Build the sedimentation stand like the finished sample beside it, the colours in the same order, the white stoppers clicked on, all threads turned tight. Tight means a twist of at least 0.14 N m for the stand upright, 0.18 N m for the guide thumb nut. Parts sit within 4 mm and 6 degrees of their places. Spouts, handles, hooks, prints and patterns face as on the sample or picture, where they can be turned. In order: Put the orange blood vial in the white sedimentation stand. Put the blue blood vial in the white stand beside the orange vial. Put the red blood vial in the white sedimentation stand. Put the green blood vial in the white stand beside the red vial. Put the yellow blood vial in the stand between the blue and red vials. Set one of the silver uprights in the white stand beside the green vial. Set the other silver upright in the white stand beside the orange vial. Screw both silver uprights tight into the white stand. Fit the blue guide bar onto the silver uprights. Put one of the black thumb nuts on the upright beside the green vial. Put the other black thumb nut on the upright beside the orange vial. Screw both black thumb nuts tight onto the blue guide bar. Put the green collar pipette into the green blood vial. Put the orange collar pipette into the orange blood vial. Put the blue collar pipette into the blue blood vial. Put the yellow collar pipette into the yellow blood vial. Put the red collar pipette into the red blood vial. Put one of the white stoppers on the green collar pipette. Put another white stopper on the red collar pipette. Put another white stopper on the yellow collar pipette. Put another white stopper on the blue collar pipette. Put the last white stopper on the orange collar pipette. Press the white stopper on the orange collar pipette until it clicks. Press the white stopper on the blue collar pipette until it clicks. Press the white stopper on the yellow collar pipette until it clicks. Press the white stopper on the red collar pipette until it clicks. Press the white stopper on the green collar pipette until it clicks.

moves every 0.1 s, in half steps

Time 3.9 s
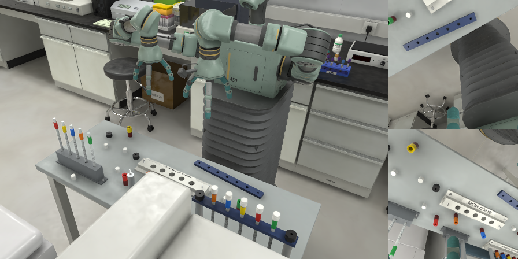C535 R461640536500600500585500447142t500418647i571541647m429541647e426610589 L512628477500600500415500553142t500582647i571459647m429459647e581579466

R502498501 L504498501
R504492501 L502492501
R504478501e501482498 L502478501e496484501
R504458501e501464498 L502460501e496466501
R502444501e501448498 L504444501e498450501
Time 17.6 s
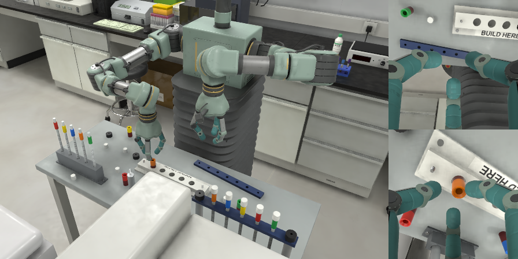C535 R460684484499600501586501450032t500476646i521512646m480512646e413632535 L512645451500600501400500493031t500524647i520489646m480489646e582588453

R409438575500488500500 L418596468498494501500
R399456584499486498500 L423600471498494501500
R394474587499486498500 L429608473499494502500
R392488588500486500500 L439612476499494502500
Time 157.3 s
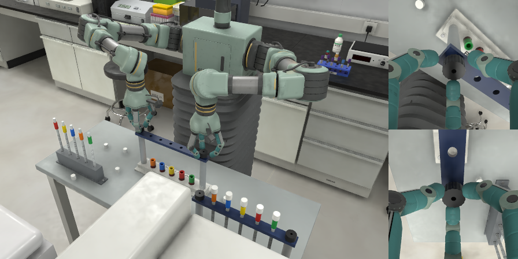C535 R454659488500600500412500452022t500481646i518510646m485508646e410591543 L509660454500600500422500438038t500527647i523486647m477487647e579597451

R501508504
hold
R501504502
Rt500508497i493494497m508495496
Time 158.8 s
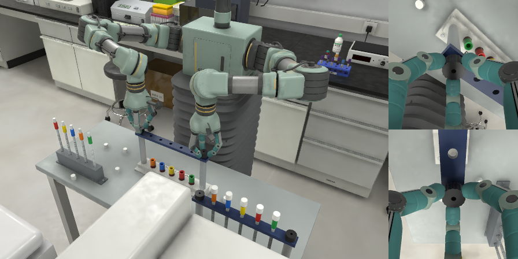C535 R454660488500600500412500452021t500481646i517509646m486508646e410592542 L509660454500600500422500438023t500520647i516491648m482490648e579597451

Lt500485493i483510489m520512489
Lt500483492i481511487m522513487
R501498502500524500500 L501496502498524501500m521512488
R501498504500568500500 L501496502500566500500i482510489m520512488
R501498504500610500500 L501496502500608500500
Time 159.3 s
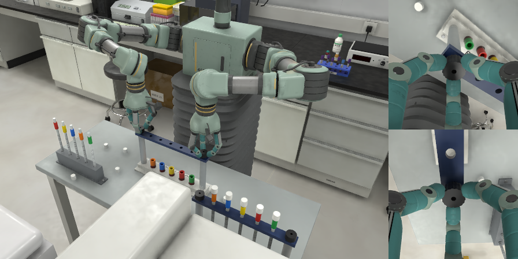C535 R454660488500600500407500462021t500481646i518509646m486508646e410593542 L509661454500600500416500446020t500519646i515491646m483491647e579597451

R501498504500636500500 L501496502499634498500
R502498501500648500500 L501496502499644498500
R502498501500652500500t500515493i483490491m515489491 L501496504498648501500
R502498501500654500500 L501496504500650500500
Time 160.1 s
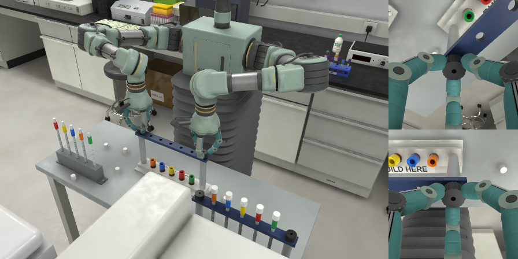C535 R454661488500600500462500593021t500481646i517509646m486508646e409599542 L509661454500600500444500583020t500519646i515492646m484491647e579591452

R500498500500654500500t501521488i477486485m523485484 L503496503499650498500i475514482
R500498500500654500500 L503496503499650498500
R499498502500654500500 L502496501499650498500
R499498502500654500500 L502496501500650500500
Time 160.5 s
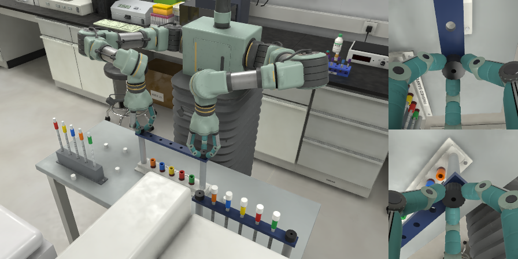C535 R454661487500600500542500591020t500482645i517509645m485508646e408604541 L509661454500600500521500598020t500518646i515492646m485491647e578589453

R499498502500654500500e498540494 L502496501500648500500
R499498502500654500500 L502496501500624500500
R499498502500654500500 L502496501500582500500
R499498502500654500500
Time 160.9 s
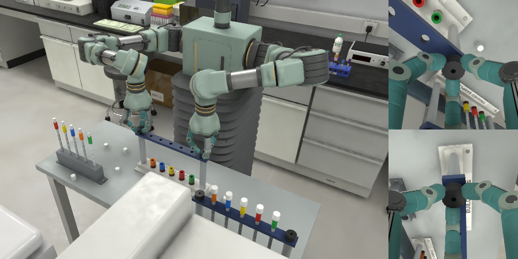C535 R454661487500600499595500531020t500482645i517509645m485508646e408609540 L509661454500600500578500562020t500518646i515491646m485490647e578587454

R499498502500652500500 L502496501500516500500
R499498504500652500500
R499496504500652500500
R499498504500654500500
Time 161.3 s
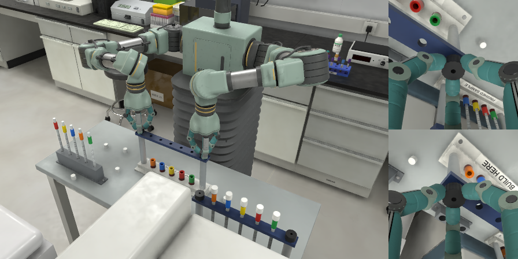C535 R454661487500600499588500452020t500482645i517509645m486508646e408615539 L509661454500600500583500556020t500518646i515491646m485490647e578587454

R499498504500654500500
R499498504500630500500e508542491
R499498504500584500500
R499496504500542500500
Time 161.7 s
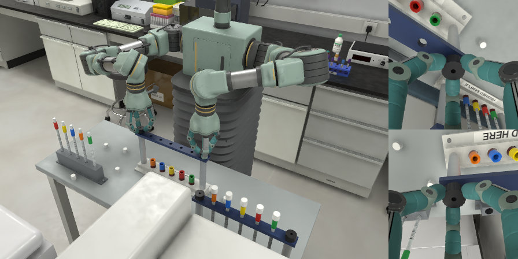C535 R454661487499600499534500406020t500482645i517509645m486508646e409621538 L509661454500600500583500556020t500518646i515491646m485490647e578587454

Rt501515493i483489490m517489490 Li474515482m525517483
Rt501516492i481488489m518488488
Rt501518491i478487487m521486486
Rt501520489i476485484m523484483
Rt500510495i487492493m512492493 Lt500489495i486508492m514509492
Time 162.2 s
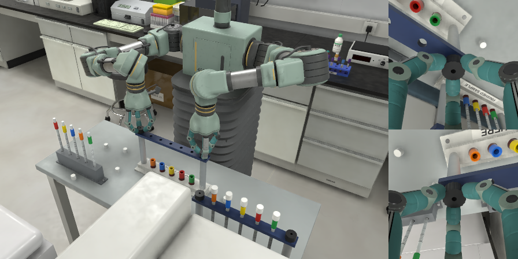C535 R453661487499600499527500404020t500482645i518509646m486508646e409621538 L509661454500600500583500556020t500518646i515491647m484490647e578587453

Rt500499500i500500501m500500501 Lt500499500i499500500m501500500
Rt500498500i501501500m499501500 Lt500501500i501499500m499499500
Rt500497500i502501500m498501500 Lt500503500i502499500m498499500
Rt500497500i502501499m497501499 Lt500504499i502499499m497499499
Rt500498500 Lt500505499i504498499m496498499
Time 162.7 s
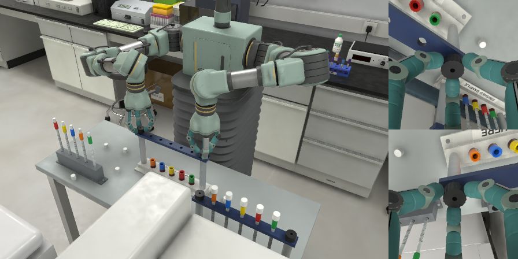C535 R453661487499600500527500404027t500479646i520511646m484510647e409621538 L509661454500600500583500556026t500521646i518489647m482489647e578587454

R501498502t500499500 L501498502t500503500m496499500
Rm497502500
R501498502500476500500t500499500m497502500 L501498502500476500500m499500500
R502498501500434500500t500498501i500500501 L501498502500434500500
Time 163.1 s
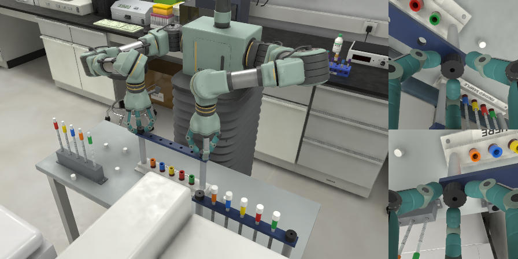C535 R453661487499600500529500404030t500478646i521512646m481511646e409621538 L509661454500600500582500558033t500524646i521488646m479488647e578587453

R501498502500392500500 L501498502500392500500
R501498504500366500500i500501501 L501498502500366500500
R501498504500356500500 L501498502498356501500
R503498503500354500500 L501498504498352501500
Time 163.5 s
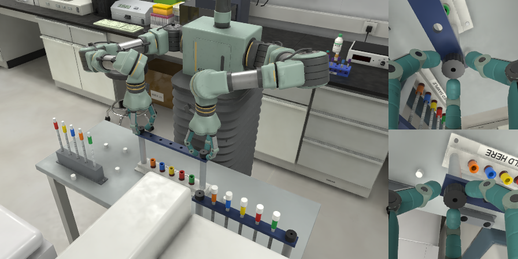C535 R453661487500600500580500440032t500476646i521512647m479512646e408616539 L509661453500600500532500595033t500524646i522488646m479488646e578589453

R502498501500352500500 L501498504500350500500
R503498503500352500500 L501498502500350500500e495512497
R501498504500352500500 L501498502500350500500
R501498504500352500500 L501498502500350500500
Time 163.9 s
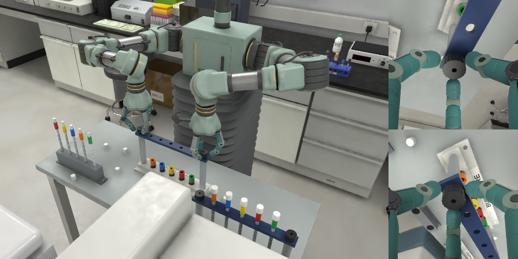C535 R454661487500600500599500515033t500476647i521512647m479512646e408610540 L509661453500600500454500589033t500524646i522488646m479488646e579591452

R501498502500350500500 L499496504500350500500
R501496502500350500500 L501498504500350500500
R501498502500350500500 L501498502498350501500
R501498502500352500500 L501498502498350501500
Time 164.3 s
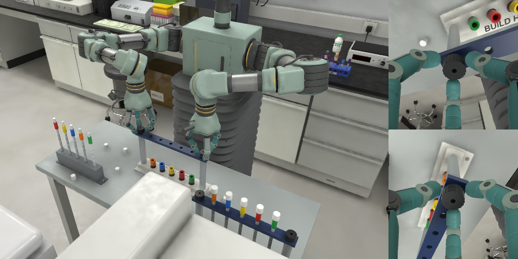C535 R454661487500600500558500581033t500476647i521512647m479512646e408605541 L509661454500600500404500529033t500524646i522488646m479488646e579593452

R501498502500352500500 L501498502498350501500
R501498502500352500500 L501496504500350500500
R501496502498350501500 L501498504500350500500
R501496504498350501500 L501498502500350500500
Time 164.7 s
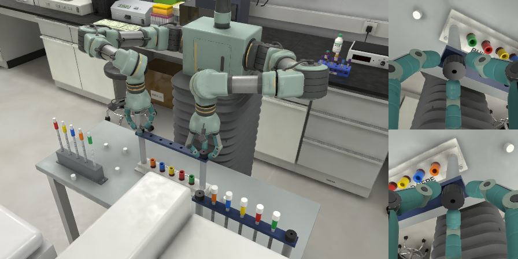C535 R454661487500600500482500598033t500476647i521512647m479512646e409600541 L509661454500600500413500451033t500524646i522488646m479488646e579596451

R501496504500350500500 L501498502500350500500
R499498504500352500500 L501498502498350501500
R501498502500352500500 L501496502498350501500
R501498502500352500500 L501498502498350501500
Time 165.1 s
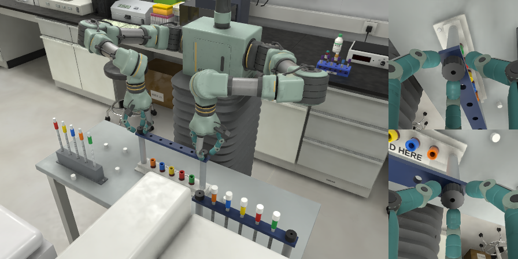C535 R454661488500600500417500556033t500476647i521512647m479512646e409596542 L509661454500600500475500403033t500524646i522488646m479488646e579600450

R501498502500350500500e506486498 L501496502500350500500
R501496502500350500500 L501498504501350502500
R501498502500350500500 L501498502501350502500
R501496502500352500500 L499498504500350500500
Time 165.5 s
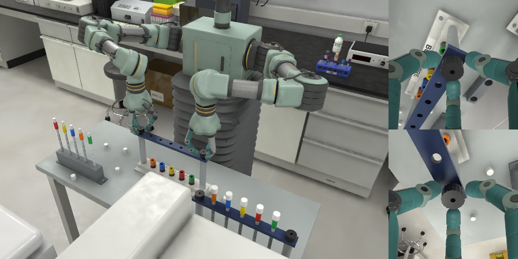C535 R454661487500600500402500479033t500476647i521512647m479512646e410593542 L509661454500600500553500415033t500524646i522488646m479488646e579604449

R501498502500352500500 L499498502500350500500
R499498504500352500500 L499498504500350500500
R501498504500374500500 L501496502500350500500
R499498504500416500500 L501498502500350500500
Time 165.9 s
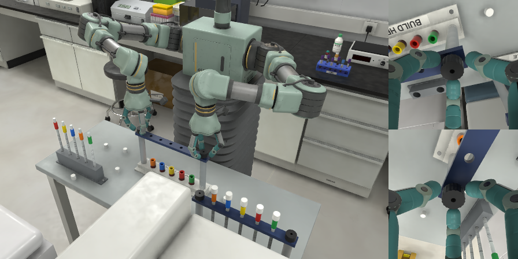C535 R454661487500600500445500416033t500476647i521512647m479512646e411590542 L509661454500600500598500479033t500524646i522488646m479488646e578609449

R501498502 L501498502500374500500
R501498502 L501498502500418500500
hold
hold
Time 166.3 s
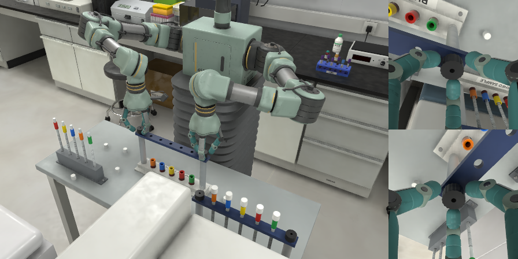C535 R454661487500600500461500408033t500476647i521512647m479512646e411589542 L509661453500600500594500533033t500524646i522488646m479488646e578613449

hold
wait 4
L499496504
hold
hold
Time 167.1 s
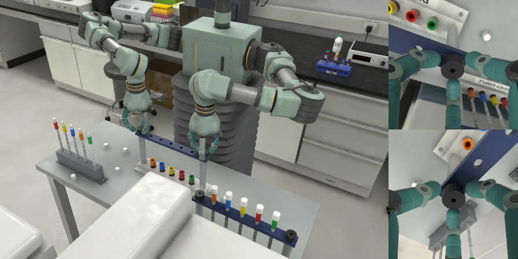C535 R454661487500600500461500408033t500476647i521512647m479512646e411589542 L509661454500600500594500534033t500524646i522488646m479488646e578613449

Rt500505500i496497500m503498500 L499498504t500495500i496502500m504502500
hold
Rt500505500i496497500m503498500 Lt500495500m504502500
Rt500505500m503498500 Lt500495500i496502500m504502500
Rt500499500i500500499m503498501 Lt500501500i496502500m502501500
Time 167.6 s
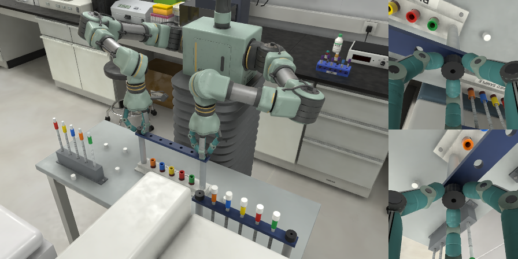C535 R454661487500600500461500408025t500481647i518511647m482510646e411589542 L509661454500600500594500534024t500519647i518489647m482490647e578613449

Rt500499499m504498500 Lt500499500i499500500
Rt500508496i489493495m509495496 Lt500491496i490506495m511507495
Rt500517492i480488489m517490489 Lt500482492i481511489m520512488
Rt500517493i479488489m518490489 Lt500477488i475515483m526515482
hold
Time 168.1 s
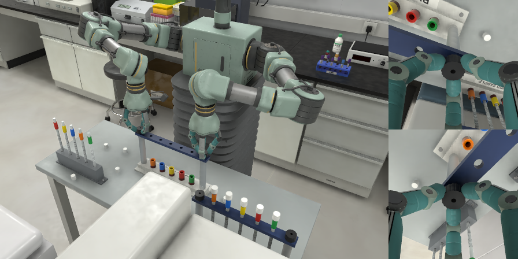C535 R454661487500600500461500408021t500482646i517509646m485509646e411589542 L509661454500600500594500534021t500518646i516490646m484491646e578613449

R501496502500524500500 L501496502498522501500t500479488m525514483
R501496502498566501500m516490490 L501496502498566501500
R501496502498608501500 L501496502500608500500
R501496502498634501500 L499496502500634500500
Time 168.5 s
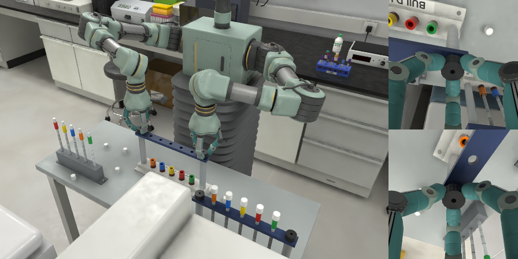C535 R454661487500600500439500421021t500482646i517510646m485509646e411590542 L509661454500600500600500509020t500517646i516490646m484491646e578611449

R499496502500644500500 L499496502500644500500
R499496502500648500500 L499496502500648500500
R499496502500648500500 L501496502500650500500
R499498502500650500500t500517492i479489488m518490489 L499496502500650500500
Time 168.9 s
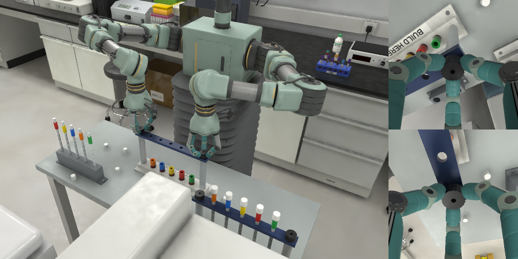C535 R454661487500600500401500486021t500482646i516510646m484509646e410593542 L509661454500600500577500436020t500517646i516490646m484490646e579606449

R499498502498650501500e493530496 L499496504500650500500
R499496502498650501500t500519491i477487486m521488487 L499496504500650500500
R499496502498650501500t500521489i475485484m523487485 L501496504500650500500
R499496504500650500500i475485483m525487484 L501496504500650500500
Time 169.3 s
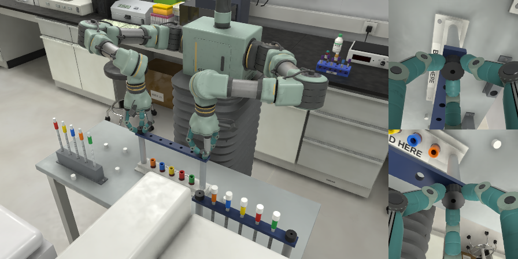C535 R454661487500600500421500562021t500482646i515510646m484508646e409597542 L509661454500600500508500400020t500517646i516490646m484490646e579602450

R499496504500650500500t500521488 L501496504500650500500
R499496504500650500500 L501496504498650501500
R499496504500650500500 L501496504498650501500
R499496504500648500500 L501496504500650500500
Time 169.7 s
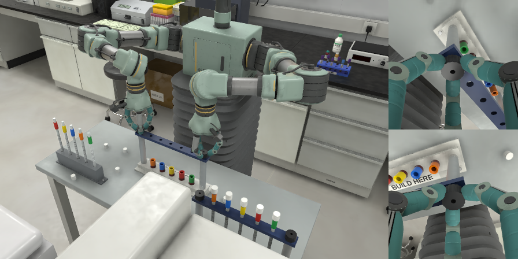C535 R454661487500600500490500599020t500482646i515510646m484509646e408601541 L509661454500600500433500425020t500517646i516491646m484491646e579598450

R499496504500648500500 L501496504499650498500
R499496504500650500500 L501496504499650498500
R499496504500650500500 L501496504500650500500
R499496504500650500500 L501496502500650500500
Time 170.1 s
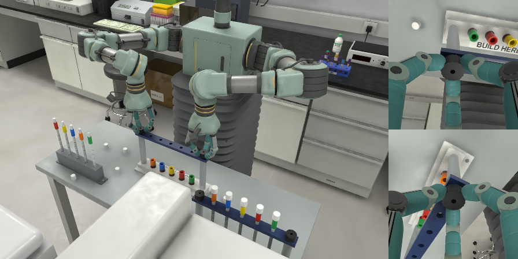C535 R454661487500600500564500577020t500483646i515510646m484509646e408605541 L508661454500600500400500496020t500517646i516491646m484491646e579595451

R501496504500650500500e502540491 L501496502500650500500
R501496504500650500500i476483483m525488484 L501496502500650500500
R501496504500650500500 L501496502500650500500
R501496504500648500500 L501496502500650500500
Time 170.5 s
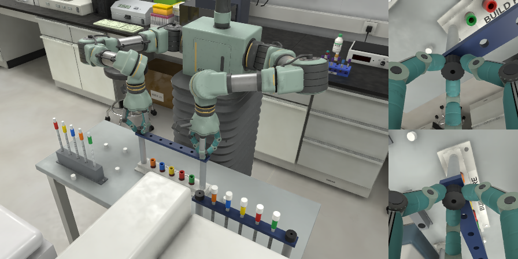C535 R454661487500600500600500507020t500483646i515510646m484509646e408611540 L508661454500600500428500570020t500517646i516491646m484491646e578592452

R501496504500648500500 L501496502500650500500t500480489i477515484m524515483
R501496504500648500500 L501496502500650500500
R501496504500650500500 L501496502500650500500
R501496502500650500500 L501496502500650500500
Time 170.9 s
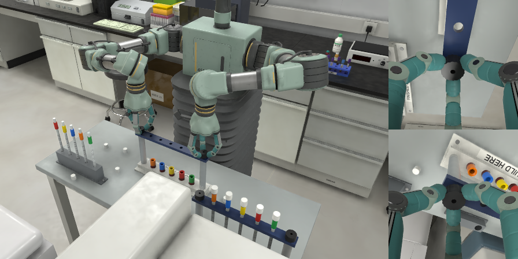C535 R454661487500600500575500433020t500483646i516510646m484510646e408616539 L509661454500600500500500600020t500518646i516491646m484491646e578590453

R501496502500626500500 L501496502498650501500
R501496502500582500500 L501496502500650500500
L501496502500626500500
L501496502500584500500
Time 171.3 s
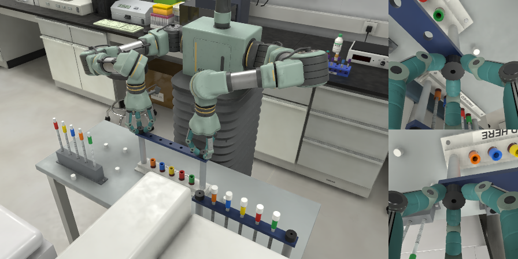C535 R454661487500600500529500404020t500483646i516510646m484509646e409620538 L509661454500600500571500571020t500518646i516491646m484491646e578588453

hold
hold
hold
hold
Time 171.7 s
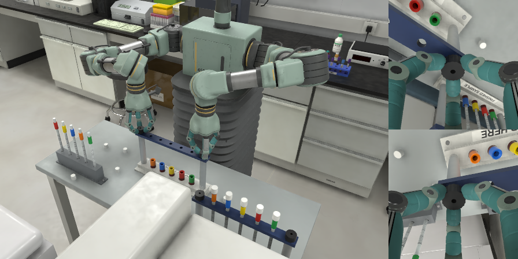C535 R454661487500600500528500404020t500483646i516510646m485509646e409620538 L509661454500600500583500556020t500518646i516491646m484491646e578587453

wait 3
Rt499521489i474484482 L501494502
R501494502 Lm523515484
hold
hold
Rt499511495i486492492m513493493 Lt500489495i487508493m512508493
Rt500501500i499500500m501500500 Lt500499500i499500500m501500500
Rt500499500i501501500m499501500 Lt500501500i501499500m499499500
Rt500497500i502501500m498501500 Lt500502500i502499500m498499500
